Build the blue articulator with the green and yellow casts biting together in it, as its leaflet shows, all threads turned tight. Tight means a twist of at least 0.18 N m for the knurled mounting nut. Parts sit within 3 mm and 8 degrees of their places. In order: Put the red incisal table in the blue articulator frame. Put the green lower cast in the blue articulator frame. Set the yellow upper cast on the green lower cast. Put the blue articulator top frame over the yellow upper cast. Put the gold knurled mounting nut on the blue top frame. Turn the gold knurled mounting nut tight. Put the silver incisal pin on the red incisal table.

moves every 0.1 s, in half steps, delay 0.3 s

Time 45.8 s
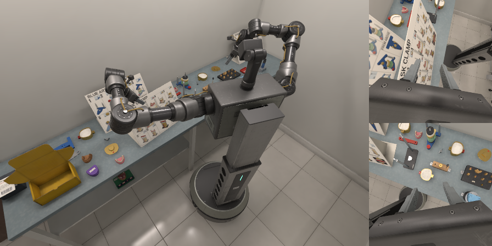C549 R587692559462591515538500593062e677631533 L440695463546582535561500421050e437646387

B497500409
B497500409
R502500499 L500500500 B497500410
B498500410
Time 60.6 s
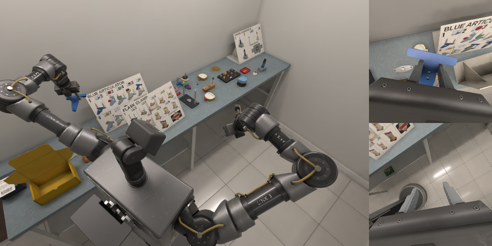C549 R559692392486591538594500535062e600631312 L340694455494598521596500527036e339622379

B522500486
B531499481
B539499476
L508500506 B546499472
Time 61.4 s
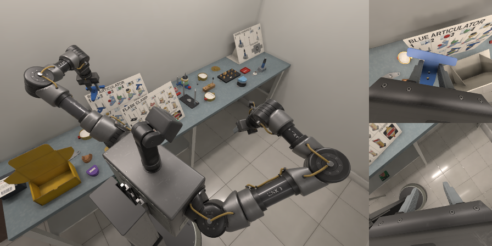C549 R581692400490591540597500525062e614631316 L369694484497598521599500517036e361622409

B573497456
L506498500 B574497454
B574497455
B573497455
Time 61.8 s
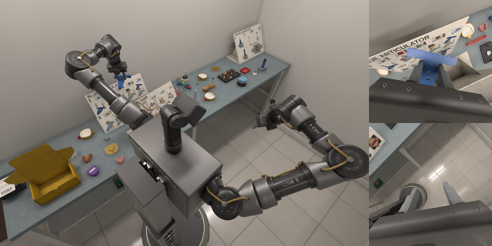C549 R609692406495591540599500513062e631631319 L409694516499598522600500505036e392622442

B572497456
B570497458
B565497461
B560498464
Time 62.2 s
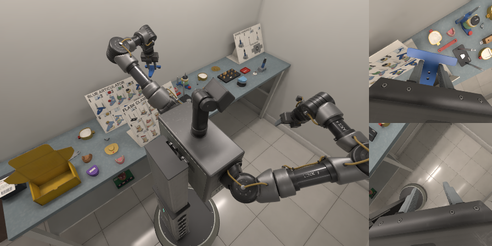C549 R640692409500591541600500500062e651631320 L456694544502598521600500492036e429622473

B554498468
L493496495 B547498471
B540498475
B532499482
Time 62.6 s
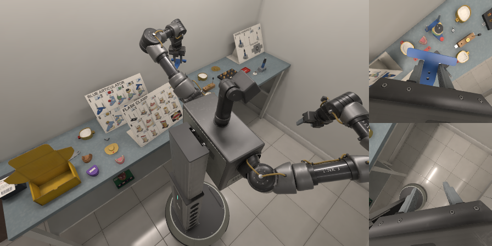C549 R666692409504591541599500490062e667631319 L498694563504598521598500481036e463622495

R497498500 L495498497 B523499489
B513499493
hold
hold
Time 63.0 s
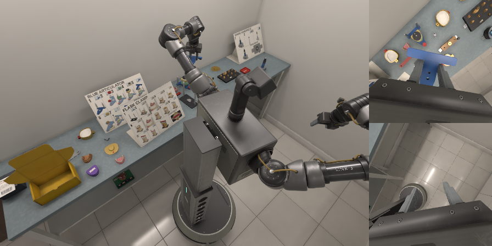C549 R681692408506591540599501484062e676631318 L521694571505598521597500476036e483621505

hold
hold
hold
hold
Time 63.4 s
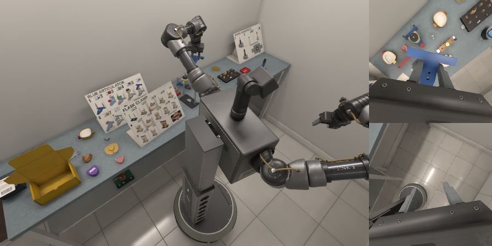C549 R681692408507591540599500483062e677631318 L522694571506598521597500475036e484622506

hold
hold
hold
hold
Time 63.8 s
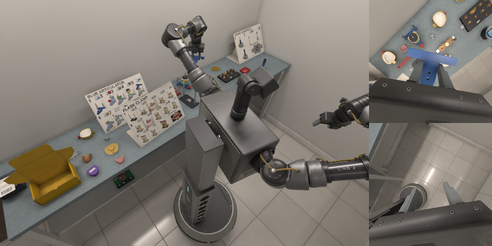C549 R682692407507591540599500483062e677631318 L523694572505598521597500475036e484622506

hold
L498506504500496500500 B500500500
L494514508500490500500
L487528516500482500500
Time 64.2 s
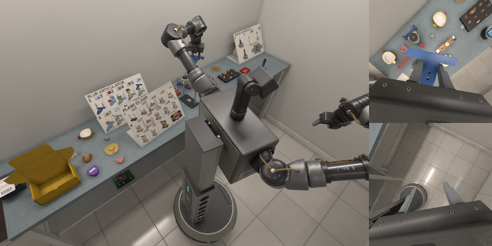C549 R681692407507591540599500483062e677631318 L523694572505598521597500475036e484622506

L481540524500474500500
L479552531500466500500
L478558532500462500500
L478560532501462502500
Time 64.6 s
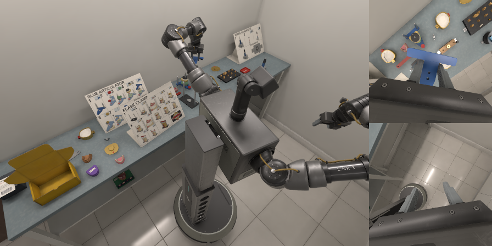C549 R681692407507591540599500483062e677631318 L521699575503598521599500486036e485625509

L475560529501460502500
L476560528500460500500
L476562528500460500500
L476568528500462500500
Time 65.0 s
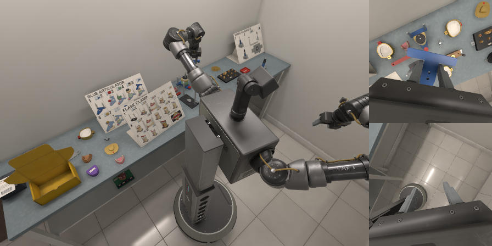C549 R681692407507591540599500483062e677631318 L517710580498598521600500509036e485630513

L478572527501462502500
L477578525501462502500
L475580524501462502500
L477580522500464500500
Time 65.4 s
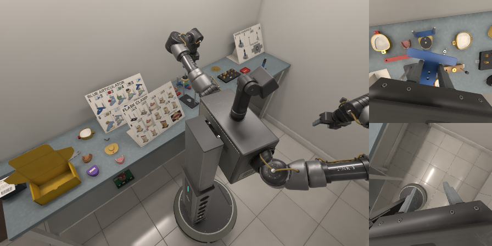C549 R681692407507591540599500483062e677631318 L511725587492598520592500538036e488641522

L478576521500468500500
L485558516500476500500
L491536508501484502500
L496514501
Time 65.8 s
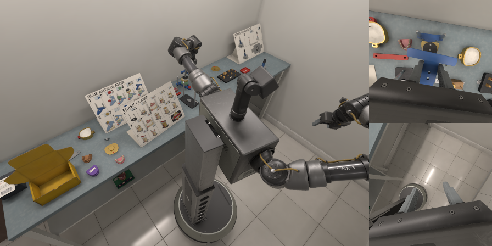C549 R681692407507591540599500483062e677631318 L507741591487598517580500560036e492652528

L499504498
L500498500502500499500
hold
hold
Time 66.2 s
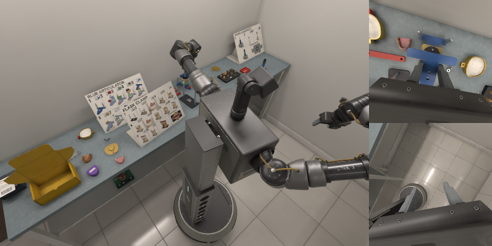C549 R681692407507591540599500483062e677631318 L505746593485598516576501565036e493655529

hold
hold
hold
hold
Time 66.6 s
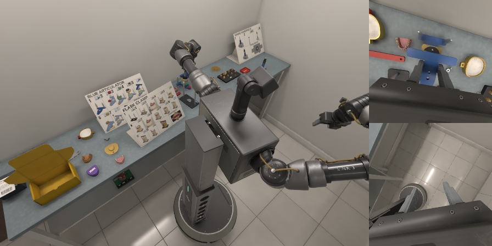C549 R681692407507591540599500483062e677631318 L505746593486598517576500565036e493655529

hold
L492500506
L483500517
L470500533
L462500545
L462504542
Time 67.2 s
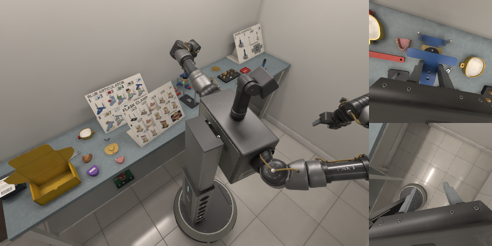C549 R681692407507591540599500483062e677631318 L504746594486598517576500565036e493656530

L470508533498500501500
L483512517
L494516505
L502516499
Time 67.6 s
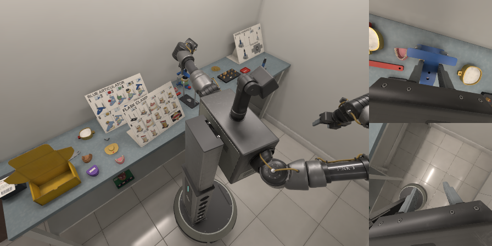C549 R681692407507591540599500483062e677631318 L497747602486598516576500565036e498661533

L502514499
L502514499
L500514497
L502514499
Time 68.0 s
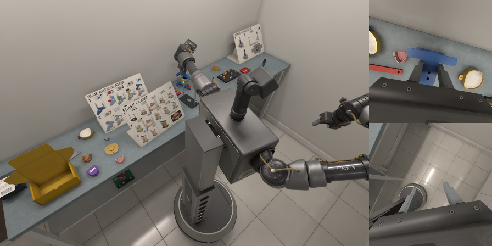C549 R681692407507591540599500483062e677631318 L497751603485598516576501565036e499664534

L500512500
hold
hold
hold
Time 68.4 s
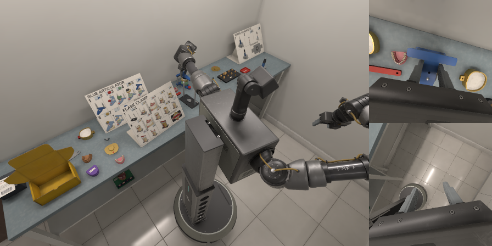C549 R681692407507591540599500483062e677631318 L497754603485598516576501565036e499666534

L500500500500500500511
hold
hold
hold
hold
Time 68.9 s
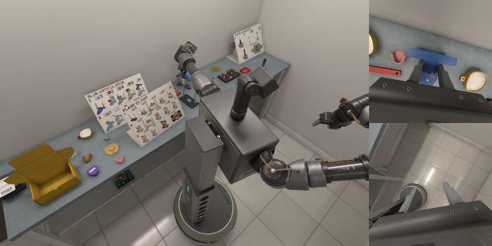C549 R681692407507591540599500483062e677631318 L497754603486598516576500565046e499666534

hold
L499492498
L499484498
L500470500
L503462497500498500491
L517452489499490498500
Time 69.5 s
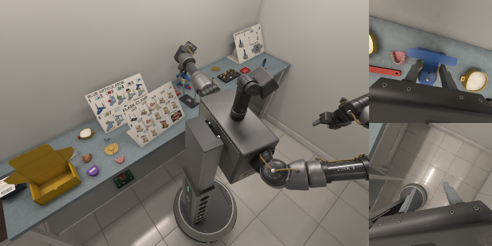C549 R681692407507591540599500483062e677631318 L497753603486598516576501565047e499665534

L533448477497480497500
L552448469496472495500e507460496
L568454463495466494500e517456499
L577466461494462492500e525460502
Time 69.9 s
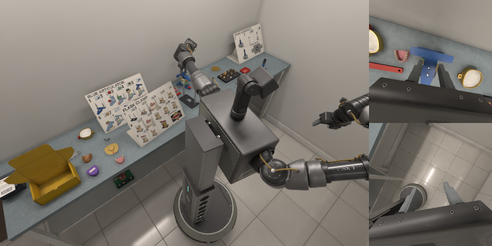C549 R681692407507591540599500483062e677631318 L498745602485598515573500568038e498660533

L581484465495462491500e529474507
L583500471495462491500e535480510
L584514476495462491500e539488512
L584524478495462491500e543494513
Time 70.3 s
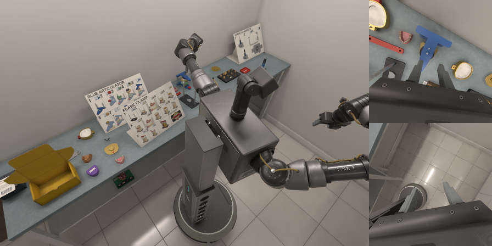C549 R681692407507591540599500483062e676631318 L512737595487599509555500583038e502653533

L588534480497462490500e543500513
L591540483497462490500e541510515
L591544486498462488500
L591550486499462490500
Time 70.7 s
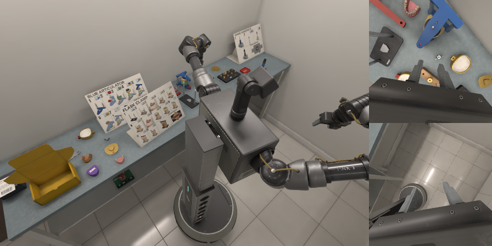C549 R681692407507591540599500483062e676631318 L528740590491600503532500595038e511651536

L589552487501464492500
L573554490499472493500
L552552493500480494500
L524544498
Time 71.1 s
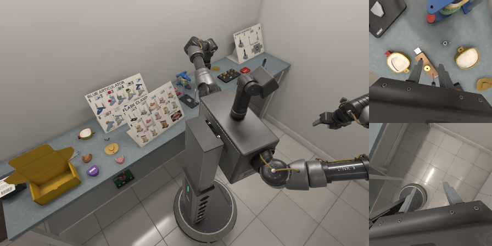C549 R681692407507591540599500483062e677631318 L546749587496600500507500600038e519655539

L507532499500496497500
L498516501
L498508501
hold
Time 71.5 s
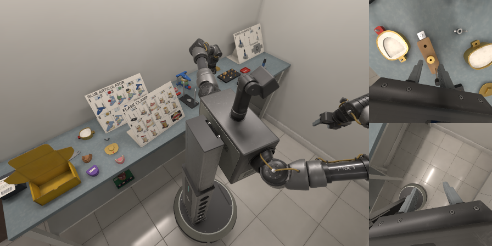C549 R682692407507591540599500483062e677631318 L555759586499600500495500600038e525659541

hold
hold
hold
L500510500
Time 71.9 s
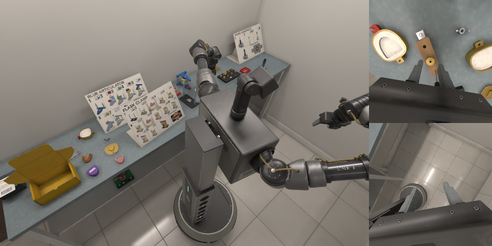C549 R681692407507591540599500483062e677631318 L555761586500600500494500600038e525660541

L500522500
L503530500
L503532500502500499500
L501530502
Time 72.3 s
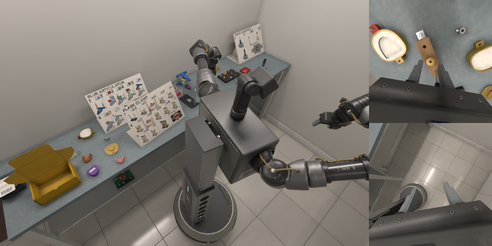C549 R681692407507591540599500483062e677631318 L555763586500600500495500600038e526661541

L500524500
L500514500
hold
hold
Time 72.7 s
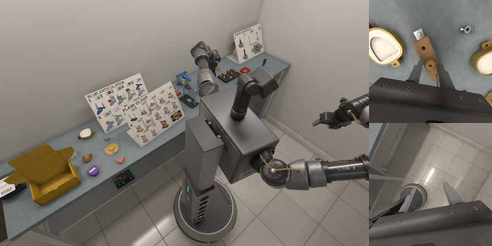C549 R681692407507591540599500483062e677631318 L556769586500600500495500600038e527663541

L500498500500500500462
hold
hold
hold
hold
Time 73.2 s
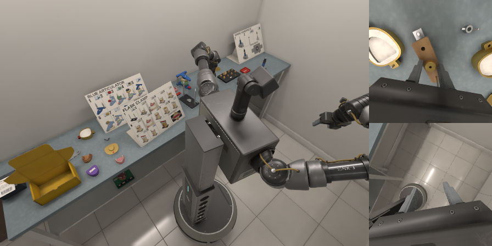C549 R681692407507591540599500483062e677631318 L556769586500600500495500600029e528664541

hold
L500494500
L500486500
L500476500
L497468500500498503500
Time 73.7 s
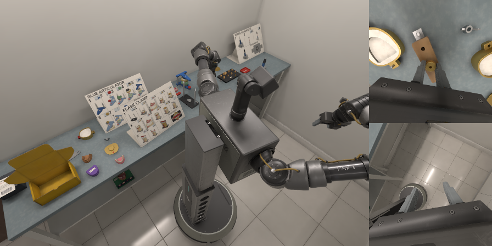C549 R681692407507591540599500483062e677631318 L556769586500600500495500600025e527663541

L483458501500492503500
L465450506500484500500
L442442512500476500500
L426436518500470500500
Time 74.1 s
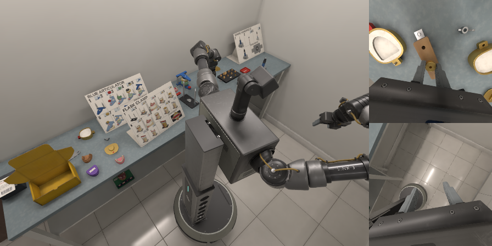C549 R681692407507591540599500483062e677631318 L555763586499600500493500600025e526661541

L414440523500466500500
L410448524498464501500
L407456526498464501500e475482489
L404460529500462503500e487472490
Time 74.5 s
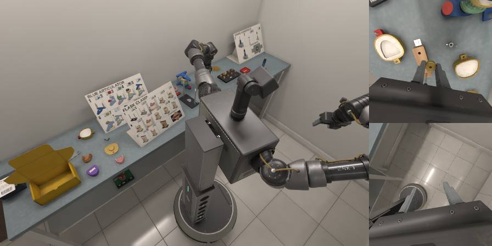C549 R681692407507591540599500483062e677631318 L541751590500600500474500597025e514660538

L397468527501464502500e489478493
L394478524501464502500e489496496
L401492519501470502500e487508498
L415502514501476502500
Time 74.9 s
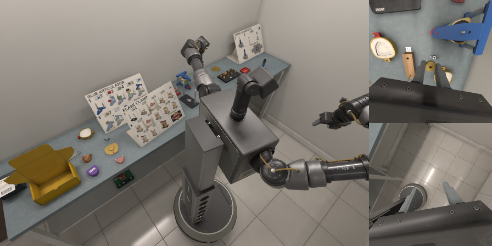C549 R681692407507591540599500483062e677631318 L523744595500600500451500587025e510657537

L441506508500484500500
L464504504500490500500
L484502500
L494500500
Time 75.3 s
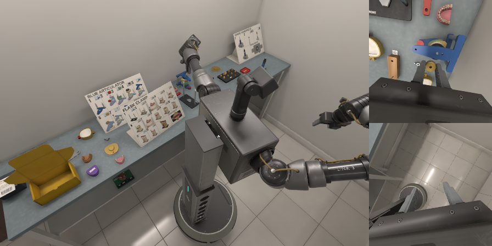C549 R681692407507591540599500483062e677631318 L506743598500600500436500577025e508659536

hold
hold
hold
hold
hold
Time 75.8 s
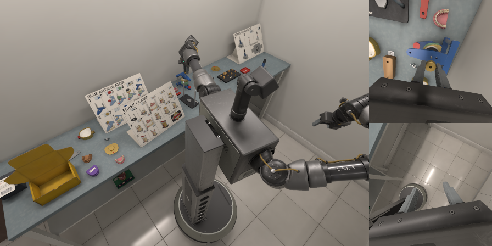C549 R681692407507591540599500483062e676631318 L504744598500600500435500576025e508660537

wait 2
L495508497
L492518494
L491524492
L493524495
L497522497
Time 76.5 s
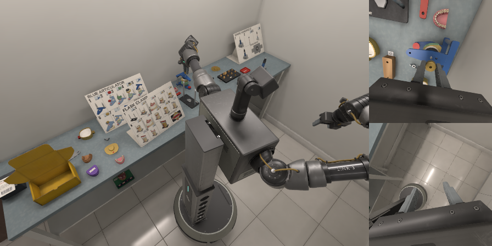C549 R681692407507591540599500483062e677631318 L503745598500600500435500576025e506661536

L499516498
L502510499
hold
L500510500
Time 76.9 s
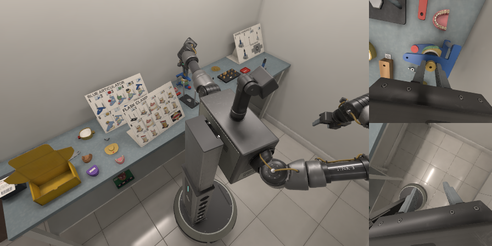C549 R681692407507591540599500483062e677631318 L502749597500600500435500576025e505664536

hold
hold
hold
L502498499
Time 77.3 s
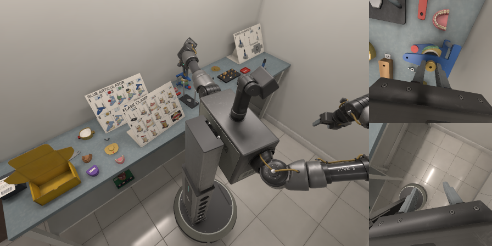C549 R681692407507591540599500483062e677631318 L502749597500600500435500576025e505664536

L502486499
L504478505
L507476505
L510484502
L507492502
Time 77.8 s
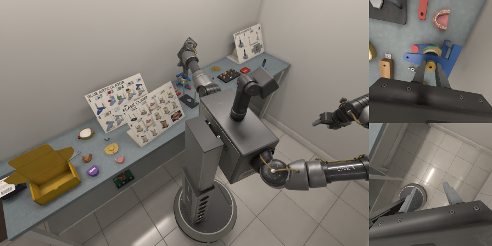C549 R681692407507591540599500483062e677631318 L502748597500600500435500576025e506663536

L504498502
hold
hold
hold
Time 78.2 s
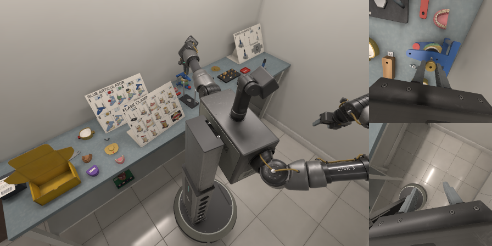C549 R681692407507591540599500483062e676631318 L504745598500600500435500576025e507661537

hold
hold
hold
hold
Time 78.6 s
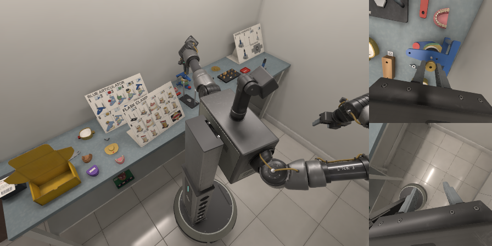C549 R681692407507591540599500483062e677631318 L504745598500600500435500576025e507661537

L493506498
L489512493
L491518492
L495518494
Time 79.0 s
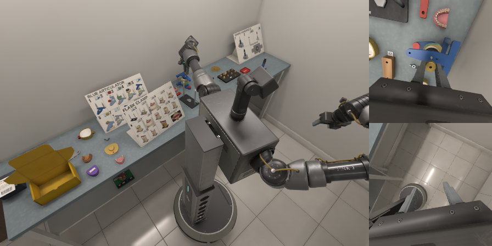C549 R681692407507591540599500483062e677631318 L504745598500600500435500576025e507661537

L497518497
L500516500
L500510500
hold
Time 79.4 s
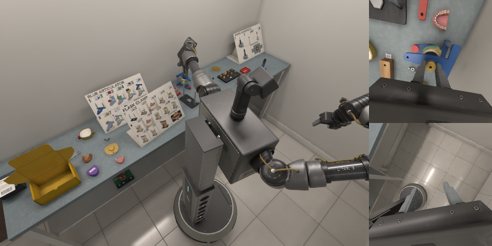C549 R681692407507591540599500483062e677631318 L502749597500600500435500576025e505664536

hold
hold
L500502500499542498500
L500502500500588500500
L500502500500616500500
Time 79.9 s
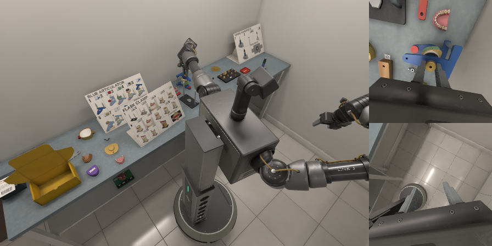C549 R681692407507591540599500483062e677631318 L502750597500600500435500576025e505665536

L498502501500618500500
L498502501498616501500
L498502501501616502500
L500502503500614500500
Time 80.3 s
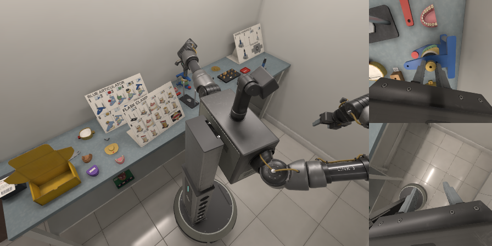C549 R681692407507591540599500483062e677631318 L502750597500600500486500599025e505661536

L498502504500616500500
L498502504500618500500
L498502504501616502500
L500502506501616502500
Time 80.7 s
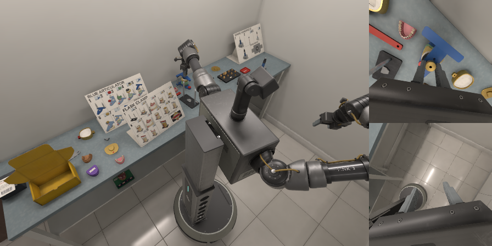C549 R681692407507591540599500483062e677631318 L502750597500600499560501580024e507655536

L500502506500616500500
L501502504500616500500
L501502504502614499500
L501502504502618499500
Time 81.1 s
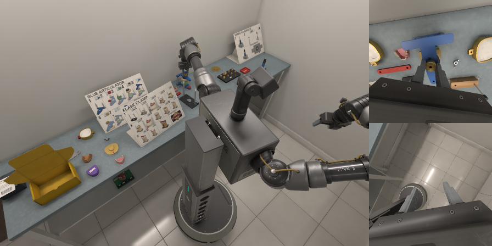C549 R681692407507591540599500483062e677631318 L502750597499600500597501522024e509652535

L501502504502618499500
L501502504500618500500
L503502503500616500500
L503502503502614499500
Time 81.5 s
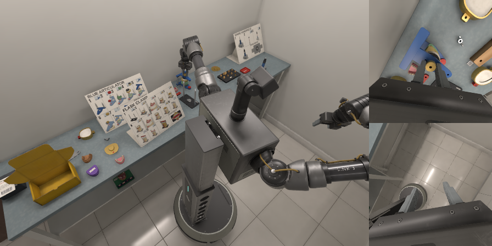C549 R681692407507591540599500483062e677631318 L502750597500600500585500447024e513649536

L503502503502610499500
L503502503502586499500
L503502503500558500510
L503502503500528500509
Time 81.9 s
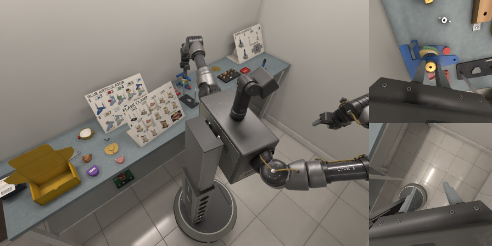C549 R681692407507591540599500483062e677631318 L502750597500600500512500401024e518648537

hold
L500500500
hold
hold
